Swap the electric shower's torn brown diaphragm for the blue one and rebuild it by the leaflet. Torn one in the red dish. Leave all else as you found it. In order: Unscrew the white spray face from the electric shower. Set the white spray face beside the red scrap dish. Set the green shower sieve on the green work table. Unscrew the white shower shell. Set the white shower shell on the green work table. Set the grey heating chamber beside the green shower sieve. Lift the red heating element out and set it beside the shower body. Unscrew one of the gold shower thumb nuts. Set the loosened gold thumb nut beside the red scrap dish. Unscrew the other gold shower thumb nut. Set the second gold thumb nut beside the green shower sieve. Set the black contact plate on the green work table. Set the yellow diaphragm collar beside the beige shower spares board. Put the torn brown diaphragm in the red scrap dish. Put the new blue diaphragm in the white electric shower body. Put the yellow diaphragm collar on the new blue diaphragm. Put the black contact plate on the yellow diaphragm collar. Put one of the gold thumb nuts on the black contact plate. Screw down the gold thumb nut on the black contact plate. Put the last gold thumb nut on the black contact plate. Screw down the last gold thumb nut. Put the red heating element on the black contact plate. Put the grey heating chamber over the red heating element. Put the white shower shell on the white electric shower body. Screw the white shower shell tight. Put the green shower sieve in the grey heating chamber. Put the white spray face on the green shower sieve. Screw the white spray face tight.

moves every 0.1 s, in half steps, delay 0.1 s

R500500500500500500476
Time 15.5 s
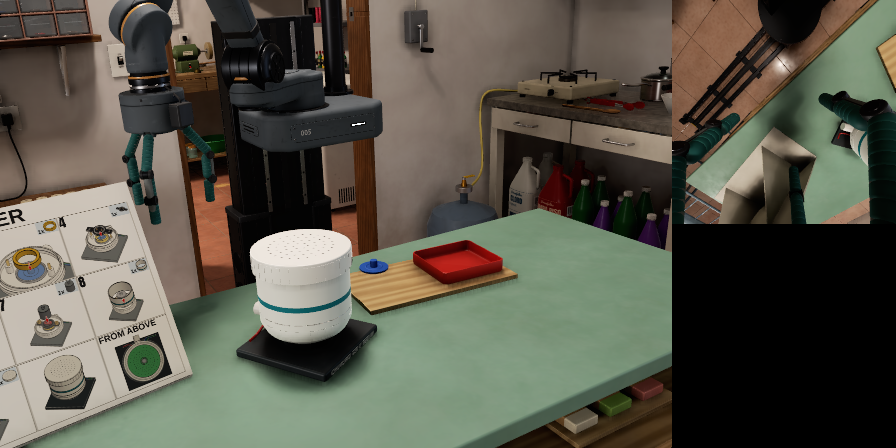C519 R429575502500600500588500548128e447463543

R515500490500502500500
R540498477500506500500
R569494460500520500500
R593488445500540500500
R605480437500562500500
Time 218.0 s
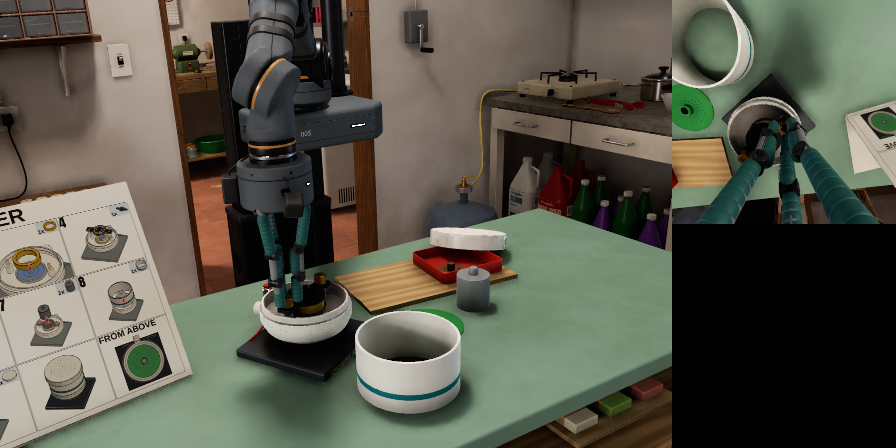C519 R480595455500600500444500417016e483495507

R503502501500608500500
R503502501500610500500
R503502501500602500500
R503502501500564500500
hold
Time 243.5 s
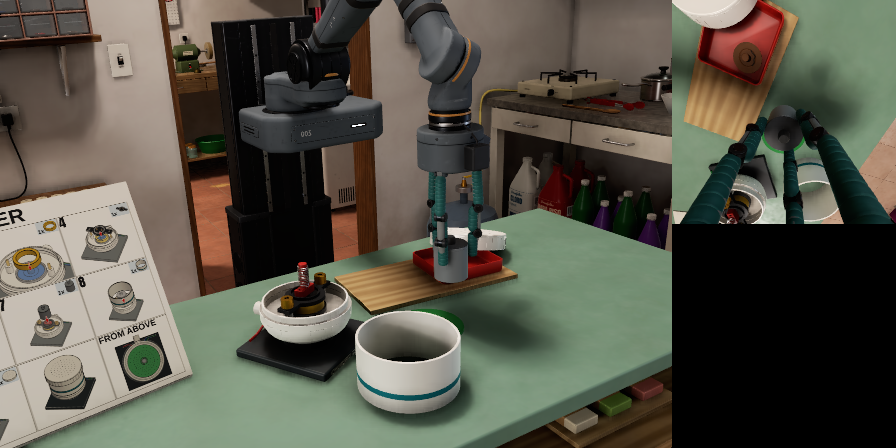C519 R542592485501600500600499504053e521482525

R399444462501462502500
R398448463501460502500
R397450461501460502500
R394456460500460500500
R393462458500458500500
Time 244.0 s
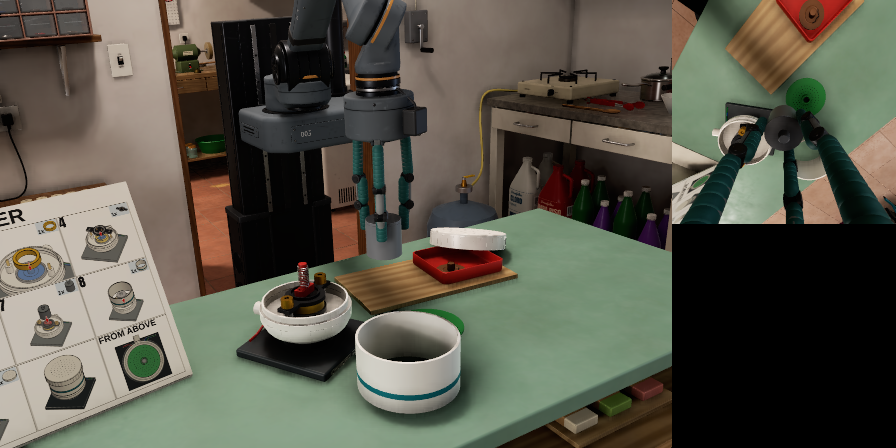C519 R514577475501600500591499540053e501475524

R394470460500458500500
R398478463501460502500
R416494469499468503500
R442512478498476501500
R472536490
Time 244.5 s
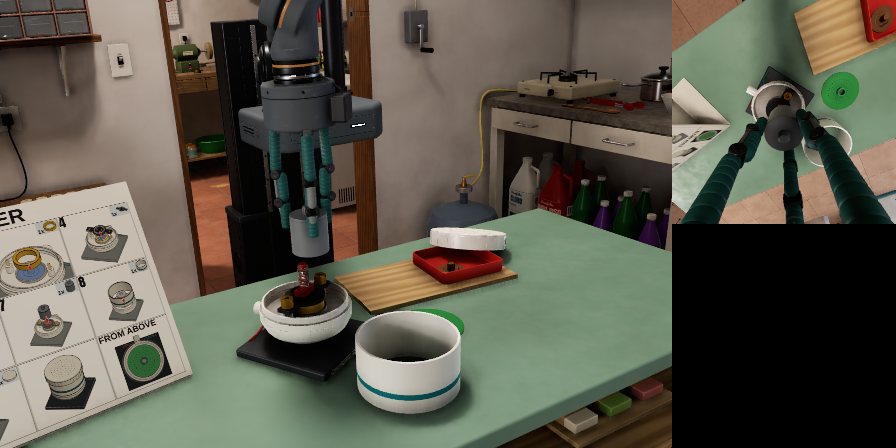C519 R488571466501600500572499569053e483476520

R492554497500496500500
R502554499
R502544499498500501500
R501530502
R501516502
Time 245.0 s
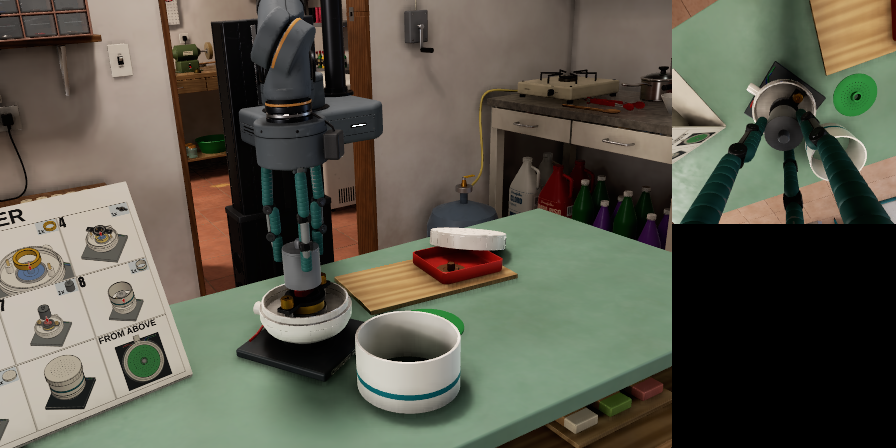C519 R486584465500600500569500572053e481481516

hold
hold
hold
R500502500
R500506500
R502508499
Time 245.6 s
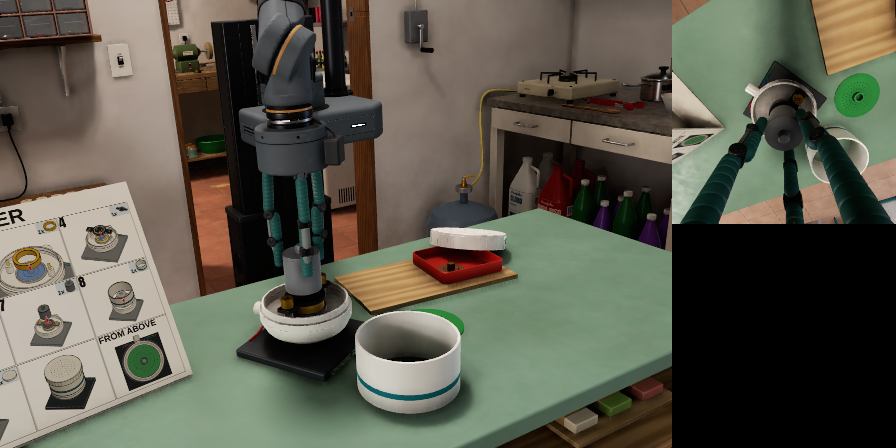C519 R486585465500600500569500572053e482482515

R500510500
R500508500
R500510500
R500512500
R501502497
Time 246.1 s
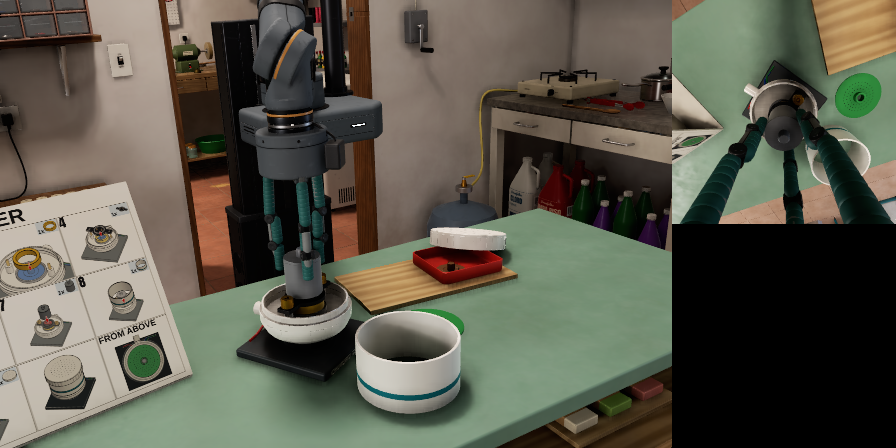C519 R486587465500600500569500572053e482483514

R500502500
hold
hold
hold
hold
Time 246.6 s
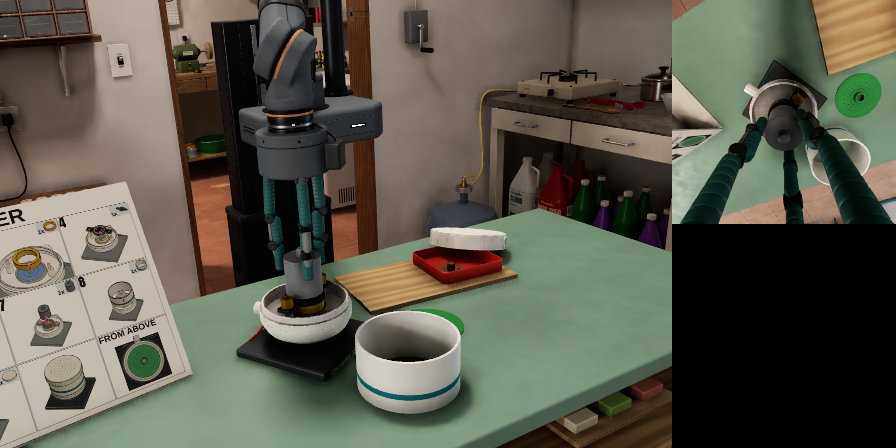C519 R486587465500600500569500572053e482482514

hold
R498502501
R496504502
R496506500
R496502497
R498500496
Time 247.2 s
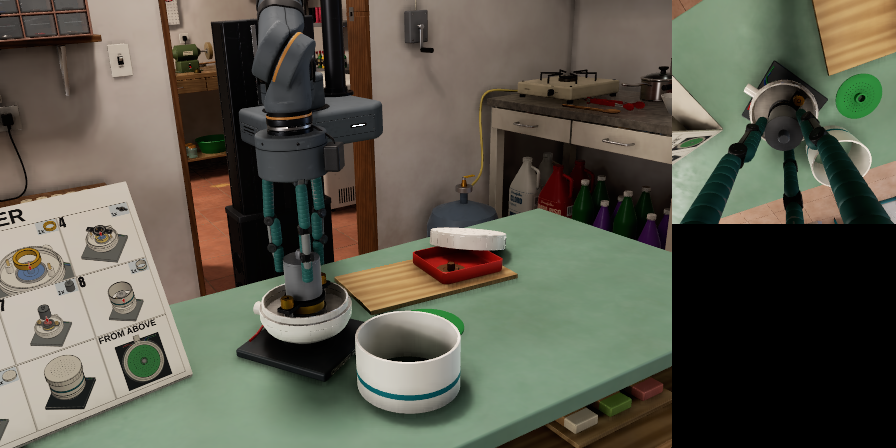C519 R486588465501600500569499572053e481483514

R500498496
R503498496
R504500498
R503500501
R501500502
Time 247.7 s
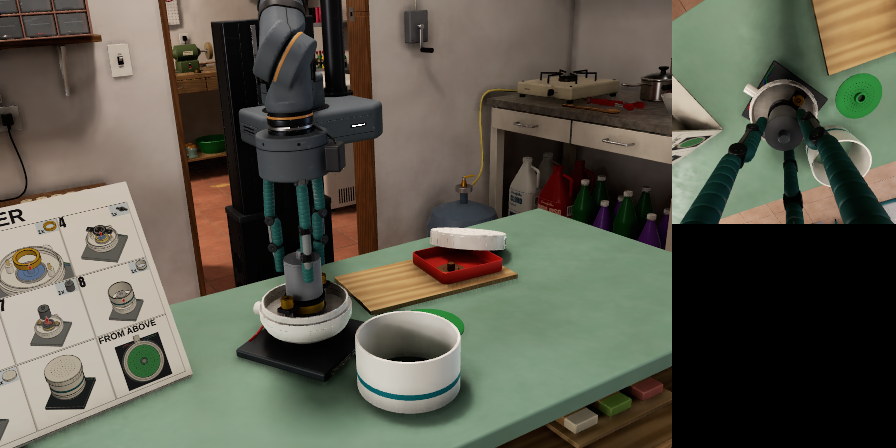C519 R486587465500600500569500572053e482483514

R499500503
R497500504
hold
R499500498
hold
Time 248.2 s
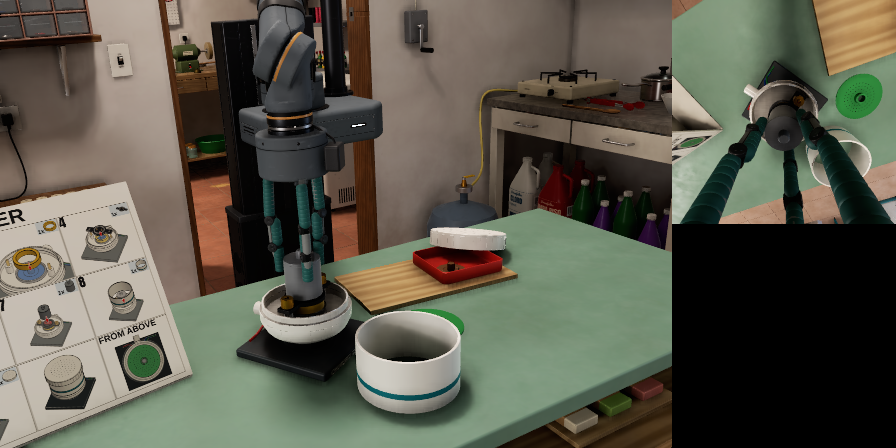C519 R486587465500600500569500572053e482482515

hold
hold
R500500500
R500504500
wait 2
R500502500500500500510
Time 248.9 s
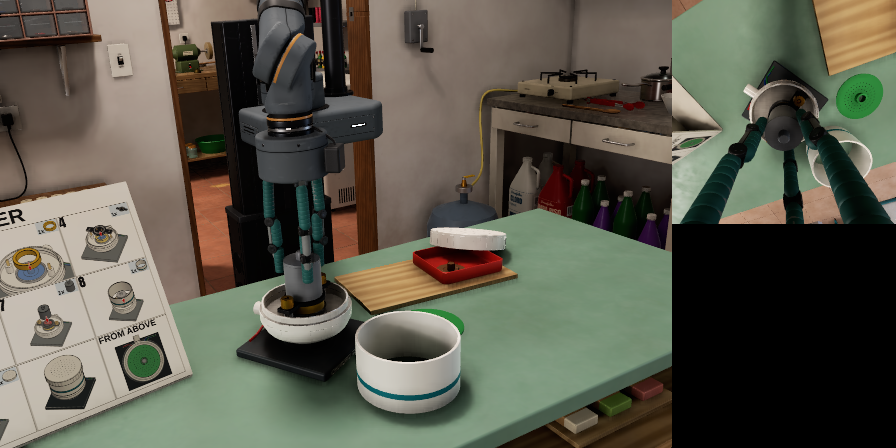C519 R486588465500600500569500572053e482483514

R500502500500500500509
hold
hold
R500500500
hold
hold
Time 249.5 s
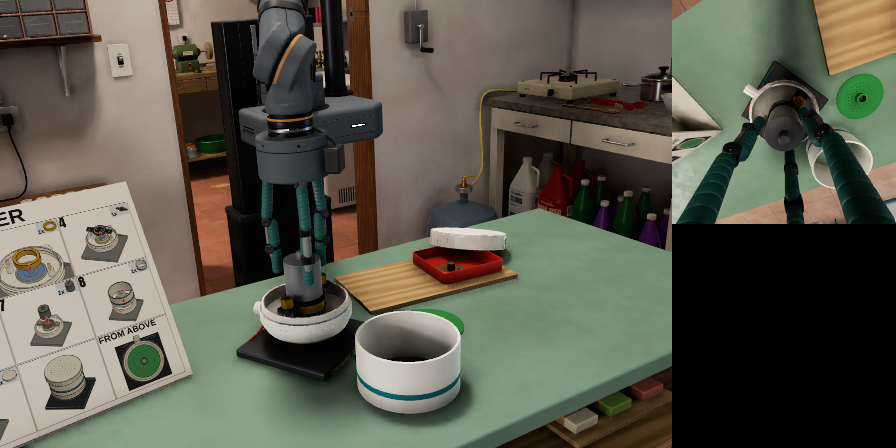C519 R486588465500600500569500572062e482483514

R500472500
R502444499500498500468
R504430498500494500500
R512434496500486500500
R532458488500458500500
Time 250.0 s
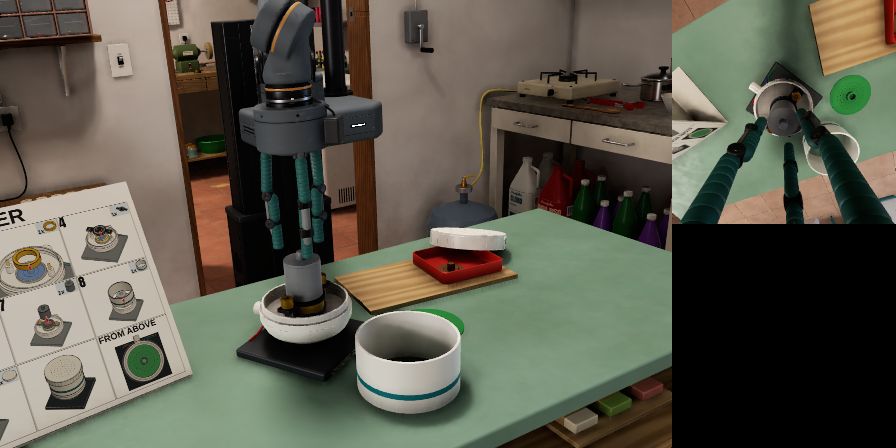C519 R487576465500600500567500574051e482479517

R556486482501430502500
R574512478501410502500
R584530475500400500500
R581544474500396500500
R580552472500396500500
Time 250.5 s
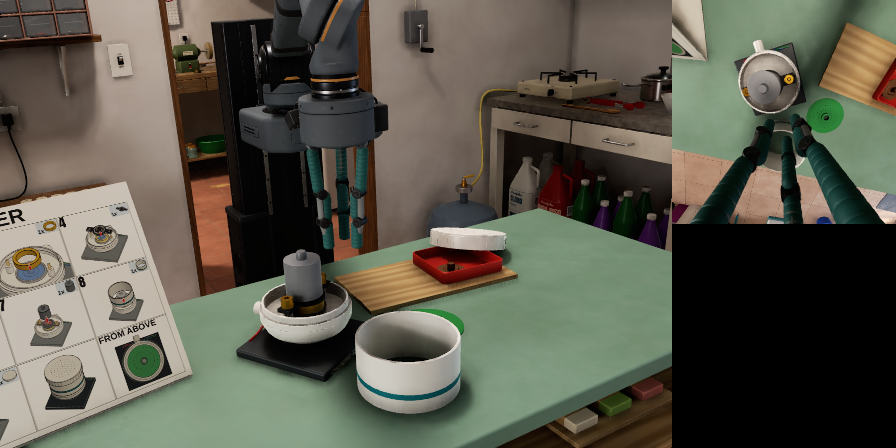C519 R504577459500600500497500600030e490484514

R579560475499398498500
R576564477499406498500
R556554482497428499500
R534542487497454499500
R516528492497478499500
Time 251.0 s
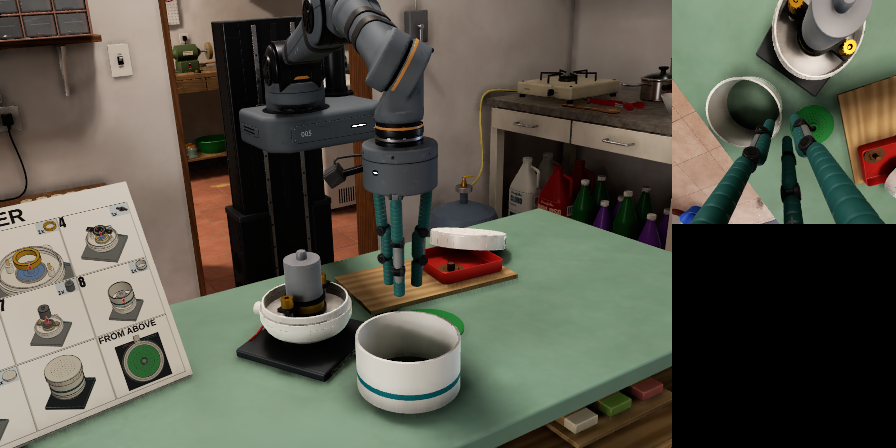C519 R523592454499600501425499566030e503502507

R504516495499494498500
R501508497
hold
hold
hold
R500516500
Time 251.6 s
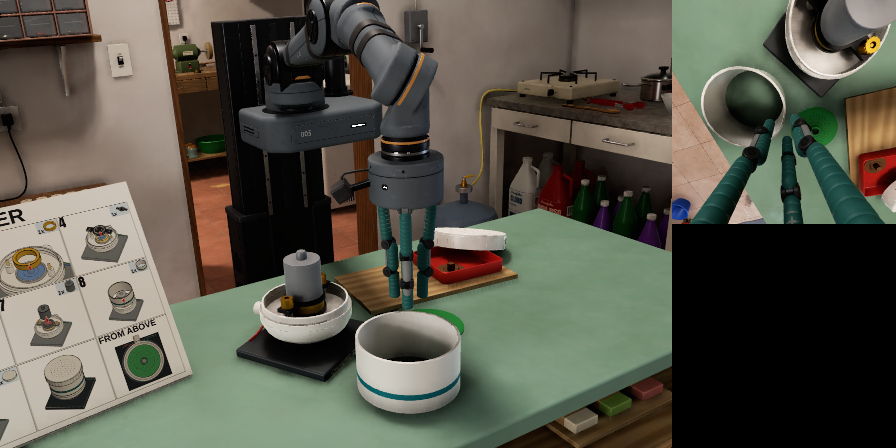C519 R524595453500600500421500561030e505506506

R503532501
R503538501
R502534499
R500526500
R500516500498500501470
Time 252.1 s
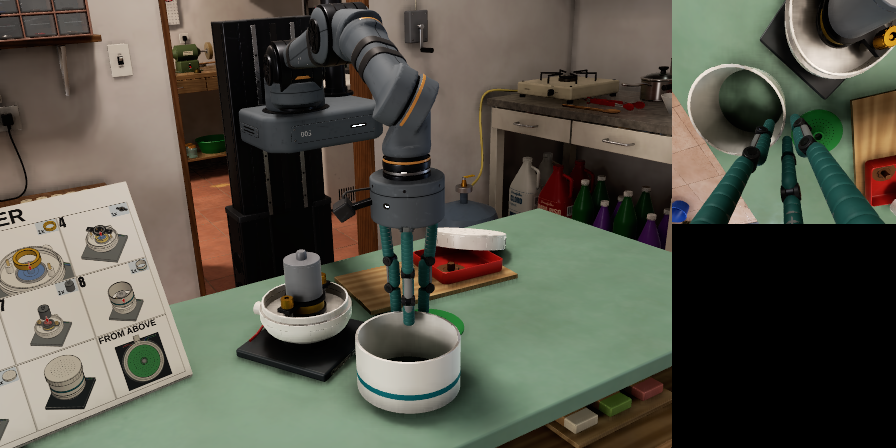C519 R524603453500600500421500561030e505510505

R500508500
R500502500500498500500
hold
hold
hold
